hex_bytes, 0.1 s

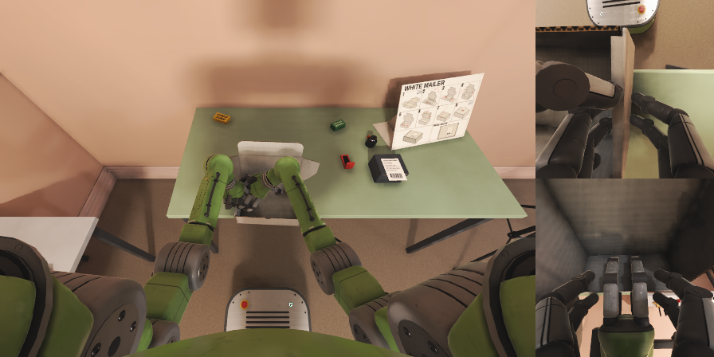R -96 736 393, -63 77 4, -5 0 -100, 82, tips 18 -49 147, 18 49 147, -18 50 146, -18 -48 146. L -115 791 393, 17 99 0, -98 17 4, 8, tips 19 15 146, 18 -8 145, -18 -8 145, -18 15 145. Base. Head 0 57. Camera 817, 0 84 54, 100 0 0

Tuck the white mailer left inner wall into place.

80080080080080080059C80080080080080080080080080080080080080080280E800800800FFF8007927B980089579380089C793800766799800800800800800
